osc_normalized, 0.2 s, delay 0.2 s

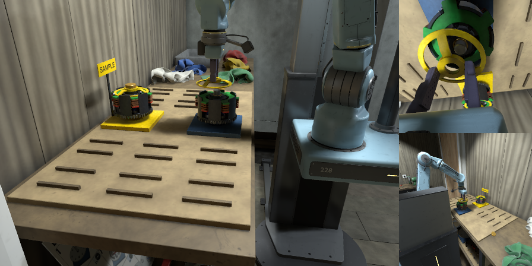R 139 -377 165, 0 0 -100, 100 0 0, 41. Base. Camera 919 -283 343, -90 -15 -41, -17 99 0

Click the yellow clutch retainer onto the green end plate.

[0.009, 0.007, -0.046, 0.000, 0.000, 0.000, 0.12, 0.000, 0.000, 0.000]
